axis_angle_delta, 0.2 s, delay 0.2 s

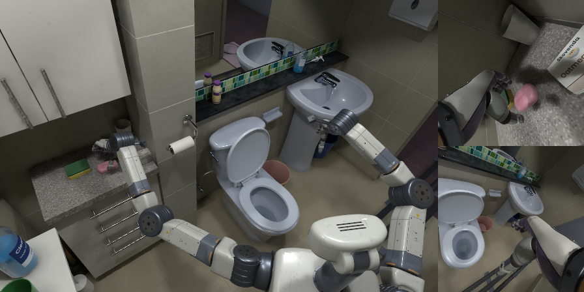R 625 4 196, 0 0 -100, 100 0 0, 96, tips 15 -12 123, 21 106 124, 4 106 125, -13 107 122, -28 104 102. L 385 883 61, -30 33 -89, -71 -70 -3, 81, tips 15 1 124, 21 -95 126, 4 -95 126, -13 -96 122, -28 -96 106. Camera -265 275 988, 68 12 -72, 23 -97 5

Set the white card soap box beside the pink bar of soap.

right position: 0.0 0.0 0.0
left position: 0.7 -4.0 1.9; rotation: -0.68 -0.73 0.03 15.5; gripper: 8.2; thumb: 0.0 0.1 0.0; index: 0.0 0.0 0.0; middle: 0.0 0.0 0.0; ring: 0.0 0.0 0.0; little: 0.0 0.0 0.0
